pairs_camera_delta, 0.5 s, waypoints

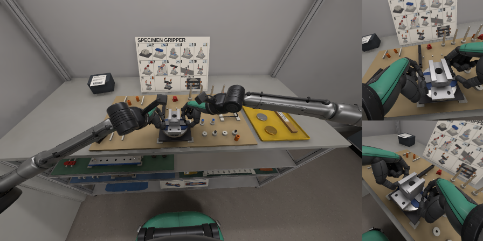R 17 10 506, -41 74 54, -41 -68 61, 4, tips 18 33 106, 19 61 108, 6 43 72, -10 41 64, -22 40 57. L -71 11 501, 44 50 75, 28 72 -64, 4, tips 18 -33 106, 19 -61 108, 7 -44 70, -9 -40 62, -22 -40 57. Base. Head -3 40. Camera 456, 1 -67 -74

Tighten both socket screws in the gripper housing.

R: position x=-1 y=-3 z=+1 rotation rx=+0.3 ry=-8.6 rz=-8.6 grip=-4 thumb thumb_x=+0 thumb_y=+0 thumb_z=+0 index index_x=+0 index_y=-8 index_z=+0 middle middle_x=+0 middle_y=+1 middle_z=+3 ring ring_x=+0 ring_y=-1 ring_z=+3 little little_x=+1 little_y=-1 little_z=+3 | L: position x=-1 y=-2 z=+2 rotation rx=+0.2 ry=-8.3 rz=-8.8 grip=-4 thumb thumb_x=+0 thumb_y=-1 thumb_z=+1 index index_x=+0 index_y=+9 index_z=+0 middle middle_x=+0 middle_y=+0 middle_z=+4 ring ring_x=-1 ring_y=+0 ring_z=+4 little little_x=+1 little_y=+1 little_z=+3 | base forward=+0 left=+0 turn_left=+0.0
